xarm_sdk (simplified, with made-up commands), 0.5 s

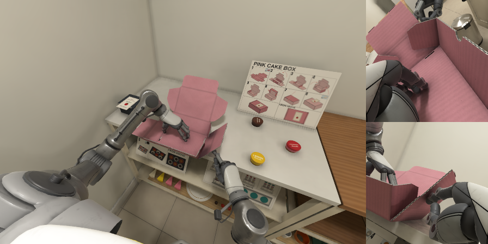R 471 43 870, 51 55 -66, 68 22 70, 0, tips 27 86 102, 32 121 130, 6 43 71, -11 40 63. L 555 277 876, 9 -3 -100, -7 100 -3, 104, tips 9 11 132, 25 -113 135, 6 -113 135, -11 -113 131. Base. Head 25 43. Camera 124 34 1434, 66 30 -68, 42 -91 0
right.set_servo_cartesian([471.4, 43.4, 870.2, 133.3, -15.1, 123.2])
right.set_gripper_position(0)
right.move_thumb(27.3, 85.6, 101.6)
right.move_index(31.7, 121.4, 130.2)
right.move_middle(5.5, 43.3, 70.6)
right.move_ring(-10.6, 40.3, 63.1)
left.set_servo_cartesian([555.5, 277.1, 875.6, -178.2, 5.0, -175.6])
left.set_gripper_position(850)
left.move_thumb(8.7, 10.8, 132.1)
left.move_index(24.9, -112.6, 134.8)
left.move_middle(6.0, -113.1, 135.3)
left.move_ring(-11.4, -113.2, 131.3)
base.move(0.0, 0.0, 0.0)
head.move(24.5, 43.2)

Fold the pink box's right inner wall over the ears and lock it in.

right.set_servo_cartesian([465.8, 36.6, 869.3, 127.8, -36.0, 120.0])
right.move_thumb(27.7, 86.0, 100.9)
right.move_index(31.9, 119.6, 130.4)
right.move_middle(6.0, 43.1, 69.8)
right.move_ring(-10.6, 40.3, 63.0)
left.set_servo_cartesian([554.4, 277.3, 859.4, -179.1, 3.8, -175.8])
left.move_thumb(9.6, 6.1, 133.3)
left.move_index(24.9, -112.5, 134.8)
left.move_middle(8.0, -118.1, 136.2)
head.move(24.4, 43.2)
